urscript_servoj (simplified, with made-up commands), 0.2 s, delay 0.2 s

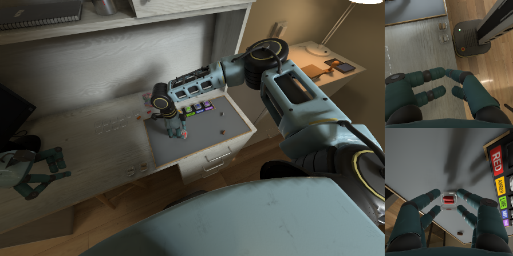R joints 95 21 -114 94 96 -78 101, 431 -85 44, -10 -16 -98, 87 -49 -1, 29, tips 19 -23 131, 19 22 131, -19 23 132, -19 -24 131. L joints 50 94 -51 123 -65 80 -163, 347 296 163, -7 -41 -91, -98 18 0, 0, tips 1 0 132, 19 -13 105, -19 -13 106, -19 12 105. Torso joints 625. Base. Head -22 57. Camera 118 -23 562, 50 -20 -84, -37 -93 0
right: servoj([1.6540, 0.3678, -1.9830, 1.6471, 1.6672, -1.3696, 1.7559])
right: rq_move(190)
right: set_thumb([0.019, -0.023, 0.131])
right: set_index([0.019, 0.022, 0.131])
right: set_middle([-0.019, 0.023, 0.132])
right: set_ring([-0.019, -0.024, 0.131])
left: servoj([0.8715, 1.6440, -0.8903, 2.1466, -1.1287, 1.3915, -2.8460])
left: rq_move(255)
left: set_thumb([0.001, 0.000, 0.132])
left: set_index([0.019, -0.013, 0.105])
left: set_middle([-0.019, -0.013, 0.106])
left: set_ring([-0.019, 0.012, 0.105])
set_torso([0.625])
set_base([0.000, 0.000, 0.0000])
set_head([-0.3826, 0.9962])

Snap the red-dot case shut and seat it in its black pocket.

right: servoj([1.6149, 0.6214, -1.9656, 1.8927, 1.4422, -1.0241, 1.8142])
right: rq_move(243)
right: set_thumb([0.019, -0.011, 0.128])
right: set_index([0.019, 0.004, 0.125])
right: set_middle([-0.019, 0.004, 0.125])
right: set_ring([-0.019, -0.005, 0.125])
left: set_index([0.019, -0.013, 0.106])
left: set_ring([-0.019, 0.013, 0.106])
set_base([0.000, 0.000, 0.0002])
